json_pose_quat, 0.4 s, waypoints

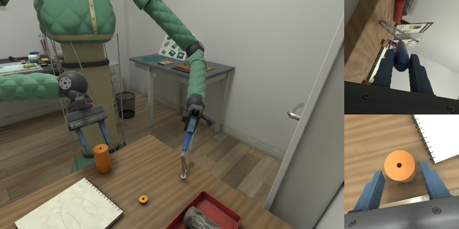R 720 -59 91, 58 16 -80, 26 -96 0, 55. L 768 252 76, 77 -62 -12, 22 7 97, 23. Base. Camera 1246 -83 472, -77 42 -48, 46 89 3
{"right": {"position": [0.720, -0.059, 0.091], "rotation": [0.043, -0.940, -0.126, -0.315], "gripper": 0.055}, "left": {"position": [0.768, 0.252, 0.076], "rotation": [0.622, 0.642, 0.388, 0.226], "gripper": 0.023}, "base": [0.000, 0.000, 0.000]}

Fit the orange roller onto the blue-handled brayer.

{"right": {"position": [0.740, -0.053, 0.063], "rotation": [0.044, -0.939, -0.126, -0.316]}, "left": {"gripper": 0.014}}
